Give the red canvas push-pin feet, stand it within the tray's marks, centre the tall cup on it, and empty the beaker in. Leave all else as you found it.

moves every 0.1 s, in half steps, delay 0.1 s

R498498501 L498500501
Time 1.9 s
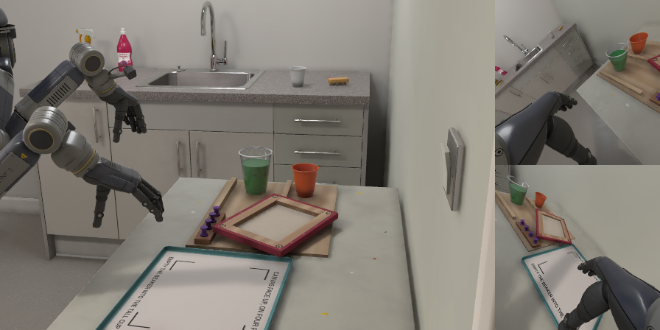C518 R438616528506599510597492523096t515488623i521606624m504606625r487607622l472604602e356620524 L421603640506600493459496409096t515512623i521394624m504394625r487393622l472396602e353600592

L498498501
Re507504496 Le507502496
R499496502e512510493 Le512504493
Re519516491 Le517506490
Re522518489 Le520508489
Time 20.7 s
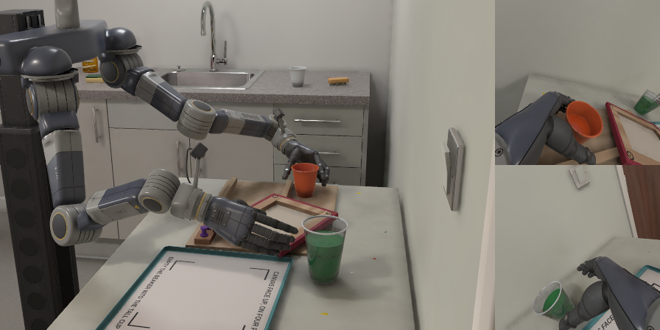C518 R511620528580541544549500413096t515491624i521603625m503602625r488602622l472602603e400637569 L539644661484549415402500519094t515507624i521399626m504398625r487398622l472399604e462602667

hold
hold
hold
L499498504
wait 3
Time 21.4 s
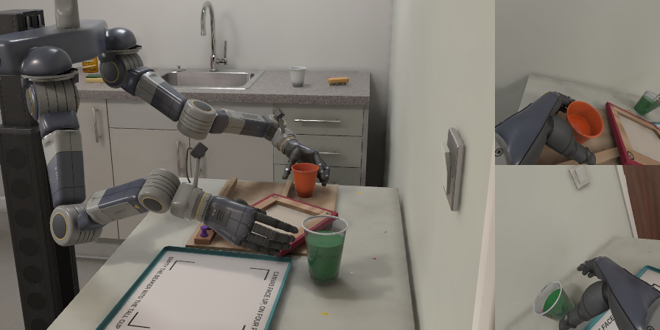C518 R511620528580541544549500413096t515491624i521603625m503602625r488602622l472602603e400637569 L539643661484549415402500519094t515507624i521399626m504398625r487398622l472399604e463602668

Lt500495500i500503500m500505500r500505500l500504502
hold
Lt500495500i500503499m500505500r500505500
Lt500496500i500503499m500505500r500505500l500502501
Lt500495500i500504500m500505500r500505500l501502501
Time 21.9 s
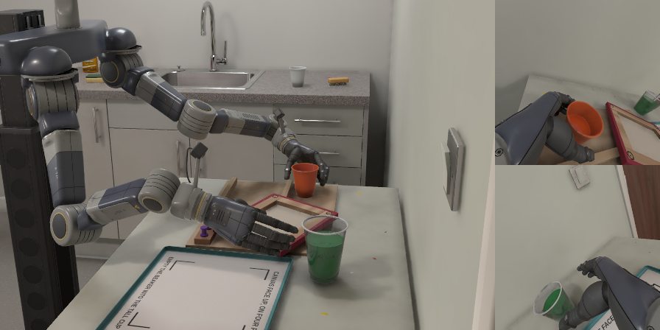C518 R511620528580541544549500413096t515491624i521603625m503602625r488602622l472602603e400637569 L539643661484549415402500519083t515502624i521403625m504404625r488404622l472402606e463601667

Lt500495500i500506500m500505500r500505500l501503501
Lt500495500i500506500m500505500r500505500l500504502
Lt500495500i500505500m500505500r500505500l500503501
Lt500495500i500505500m500505500r500505500l500506502
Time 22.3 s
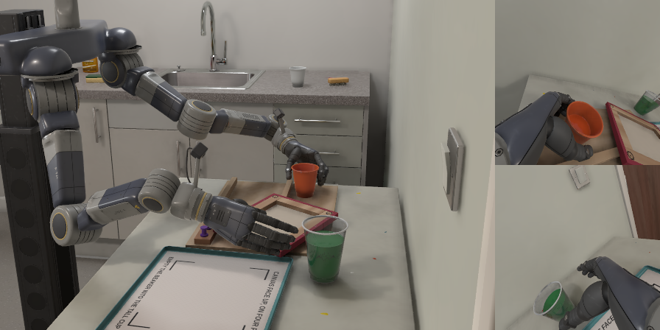C518 R511620528580541544549500413096t515491624i521603625m503602625r488602622l472602603e400637569 L539643661484549415402500519069t515495624i521410625m504411625r488411621l472407608e463602667

Lt500496500i500506500m500505500r500505500l500509501
Lt500496500i500505500m500505500r500505500l500508501
Lt500496500i500505500m500505500r500505500l500505500
Lt500501500i500499500m500501500r500505500l500505500
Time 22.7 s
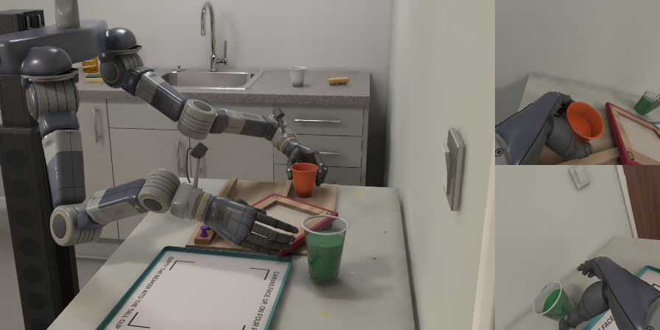C518 R511620528580541544549500413096t515491624i521603625m503602625r488602622l472602603e400637569 L539643661484549415402500519061t515492624i521415625m504416625r488417622l472416609e463602667

Lt500494500i500503500m500501500l500502500
Lt500487500i500506500m500502500
Lt501481498i500510499m500504499
L498498501
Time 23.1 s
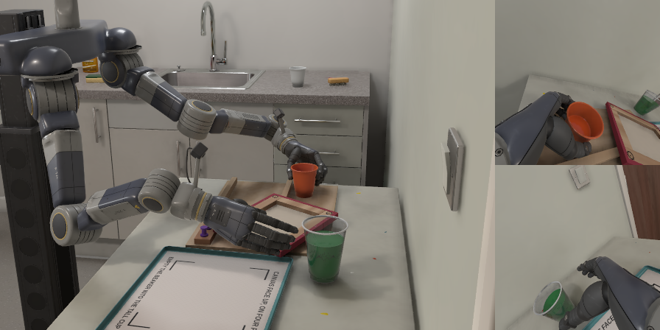C518 R511620528580541544549500413096t515491624i521603625m503602625r488602622l472602603e400637569 L539643661484549415402500519059t515490625i521416625m504416625r488420622l472419609e463602667

L498494501t501483498i500511499m500507499r500503500l500502500
L502490501
L506486500
L513486497r500503500e509486505
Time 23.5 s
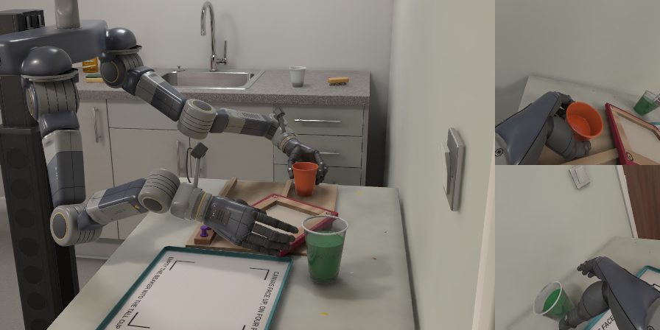C518 R511620528580541544549500413096t515491624i521603625m503602625r488602622l472602603e400637569 L540642661484549415402500519056t515489624i521417625m504417625r488421622l472420609e463601667

L521486493e512484508
L525490492
L529496491
L527502493
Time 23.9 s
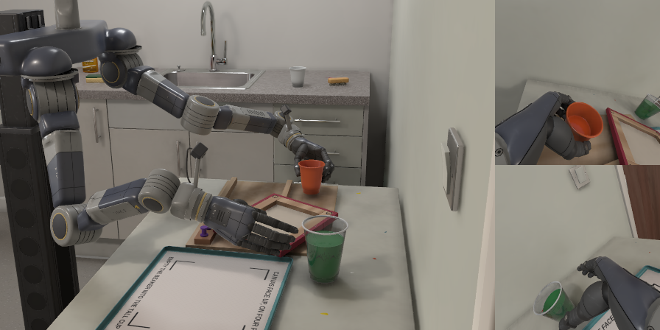C518 R511620528580541544549500413096t515491624i521603625m503602625r488602622l472602603e400637569 L546640659484549415402500519056t515489624i521417625m504417625r488422622l472420609e466598670

L520506495
L511510497
L504510499
L502508501
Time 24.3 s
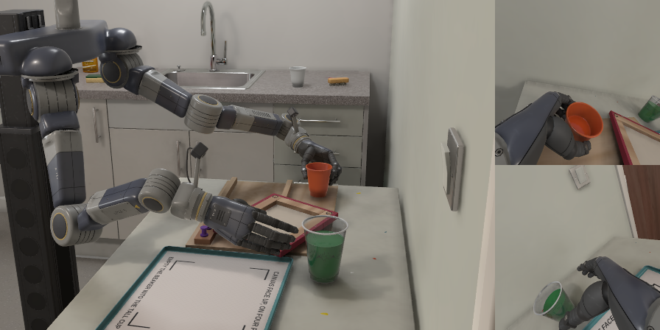C518 R511620528580541544549499413096t515491624i521603625m503602625r488602622l472602603e400637569 L549642658483549415402500519056t515489624i521417625m504417625r488422622l472420609e467599672

L500504500
L499502502
hold
hold
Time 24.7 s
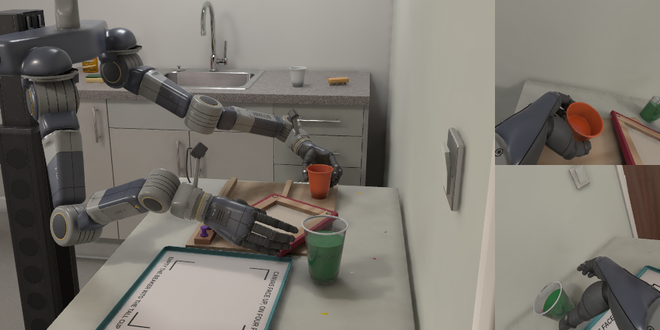C518 R511620528580541544549499413096t515491624i521603625m503602625r488602622l472602603e400637569 L549643658484549415402501519056t516489624i521417625m504418625r488422622l472420609e467599673

hold
L498500501t500492500i500505500m500503500r500501500
Lt499500500i499500500m500500501r500499500
Lt500501500i500498500m500498500r500498500l500498500
Lt500502500i500497500m500497500r500497500l500497500
Lt500503500i500496500m500496499r500496500l500495500
